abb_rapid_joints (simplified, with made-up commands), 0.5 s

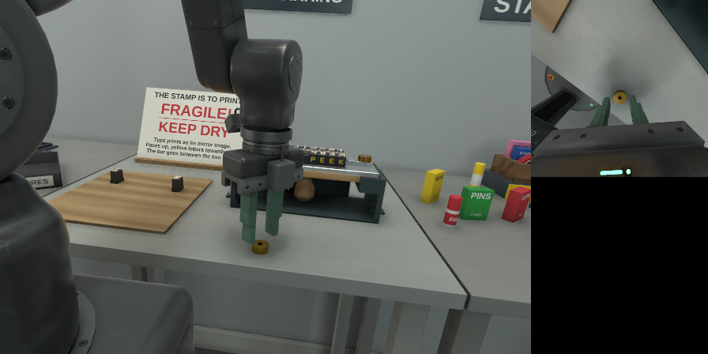R joints 19 40 118 -1 22 -64, 351 -170 28, 0 0 -100, 71 -70 0, 33. Torso joints 468. Base. Camera -85 -207 251, 95 8 -31, 10 -99 6
MoveAbsJ [19.0,40.0,117.8,-0.5,22.1,-64.0], v10, fine, tool0;
g_MoveTo 33.3;
Set_torso [468.4];
Set_base [0.0,0.0,0.0];

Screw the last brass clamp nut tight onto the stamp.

MoveAbsJ [18.9,40.7,118.0,-0.5,21.2,-65.0], v10, fine, tool0;
